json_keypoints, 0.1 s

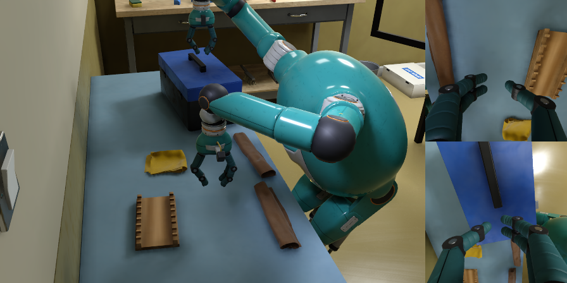R 365 -322 269, 0 0 -100, -100 2 0, 16, tips 0 -17 145, 12 16 147, -12 16 147. L 449 263 115, 0 0 -100, 100 -3 0, 30, tips 0 24 145, 12 -23 147, -12 -23 147. Base. Camera 648 1186 788, -18 -84 -51, -98 21 0
{"right": {"points": [364.9, -322.1, 388.5, 382.7, -322.8, 268.5, 347.0, -322.0, 268.5], "thumb": [0.0, -16.8, 145.4], "index": [11.5, 16.0, 146.6], "middle": [-11.5, 16.1, 146.9]}, "left": {"points": [449.1, 263.1, 234.7, 474.3, 261.8, 114.7, 424.3, 263.4, 114.7], "thumb": [0.0, 24.2, 145.4], "index": [11.5, -23.2, 147.0], "middle": [-11.5, -22.7, 146.9]}, "base": [0.0, 0.0, 0.000]}

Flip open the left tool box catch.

{"right": {"points": [364.4, -323.5, 388.0, 382.6, -324.0, 268.0, 346.3, -323.1, 268.0], "thumb": [0.0, -16.6, 145.5], "index": [11.5, 16.4, 146.2], "middle": [-11.5, 16.1, 147.0]}, "left": {"points": [448.6, 261.8, 235.3, 473.9, 260.7, 115.3, 423.8, 262.3, 115.2], "thumb": [0.0, 24.3, 145.4], "index": [11.5, -22.6, 146.9], "middle": [-11.5, -22.3, 146.8]}, "base": [-8.9, -13.5, 0.001]}
